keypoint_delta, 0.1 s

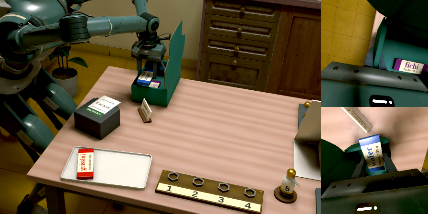R -16 862 1487, 0 100 0, -97 0 26, 48. L 59 952 1663, 42 90 -11, -25 0 -97, 9. Base. Camera 977, 2 56 83, 100 -4 0

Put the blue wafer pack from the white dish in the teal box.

R517507544497500502505500500 L498506501507497507502497490 B500500500
